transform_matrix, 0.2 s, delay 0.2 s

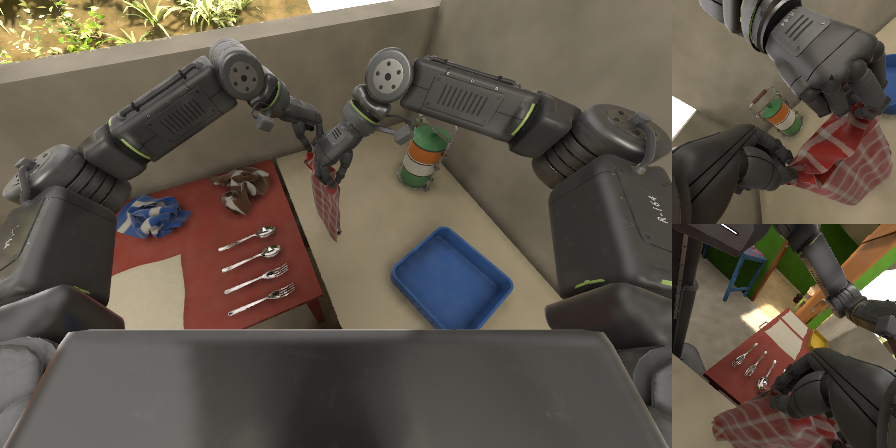R 433 4 1112, -1 1 -100, -39 92 1, 0, tips 15 33 105, 21 45 106, 8 47 106, -8 36 47, -18 35 42. L 535 60 1112, 1 -1 -100, -42 91 -1, 0, tips 16 -37 105, 22 -48 106, 6 -44 105, -9 -36 47, -18 -35 43. Base. Head 0 60. Camera 122 0 1470, 50 0 -87, 0 -100 0
right matrix: -0.921 -0.389 -0.007 0.433 -0.389 0.921 0.008 0.004 0.003 0.010 -1.000 1.112; gripper: 0.000; thumb: 0.015 0.033 0.105; index: 0.021 0.045 0.106; middle: 0.008 0.047 0.106; ring: -0.008 0.036 0.047; little: -0.018 0.035 0.042
left matrix: -0.906 -0.423 0.006 0.535 -0.423 0.906 -0.010 0.060 -0.001 -0.012 -1.000 1.112; gripper: 0.000; thumb: 0.016 -0.037 0.105; index: 0.022 -0.048 0.106; middle: 0.006 -0.044 0.105; ring: -0.009 -0.036 0.047; little: -0.018 -0.035 0.043
base: 0.000 0.000 0.000
head: 0.000 1.046

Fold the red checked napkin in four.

right matrix: -0.921 -0.389 -0.006 0.433 -0.389 0.921 0.008 0.004 0.003 0.010 -1.000 1.112; thumb: 0.015 0.058 0.094; index: 0.017 0.033 0.100; middle: 0.005 0.035 0.100
left matrix: -0.906 -0.423 0.006 0.536 -0.423 0.906 -0.010 0.060 -0.002 -0.012 -1.000 1.112; thumb: 0.015 -0.060 0.094; index: 0.017 -0.035 0.101; middle: 0.004 -0.034 0.099; ring: -0.009 -0.036 0.046
head: 0.002 1.046
